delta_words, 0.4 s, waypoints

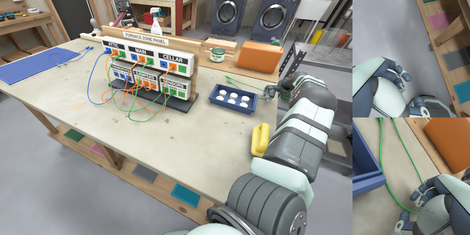R 480 497 625, -10 100 2, 13 0 99, 13, tips 14 22 91, 15 57 91, 5 37 62, -8 34 56. L -508 335 42, 75 57 32, 65 -72 -24, 20, tips 14 -17 90, 14 -62 91, 5 -37 62, -8 -34 55. Base. Head -37 46. Camera 505, 0 72 69, 100 0 0

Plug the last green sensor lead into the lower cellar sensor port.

R right 1 down 15 close 1t500500500i500500500m500499500r500500500 L open 1t500500500i500500500m500500499r500500500 B500500500 E500500
